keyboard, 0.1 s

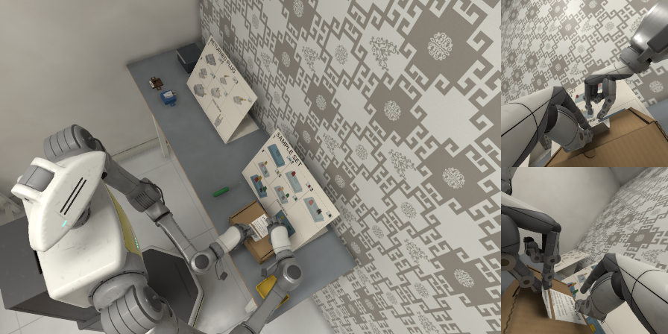R 181 1269 423, -14 74 66, -15 -68 72, 5, tips 16 35 134, 17 66 136, 6 47 80, -11 44 72. L 111 1280 391, 62 65 43, -44 74 -50, 0, tips 17 -40 133, 19 -51 134, 7 -48 68, -11 -47 60. Base. Camera 1386, 7 88 47, 100 -8 0

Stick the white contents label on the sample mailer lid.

R> f3
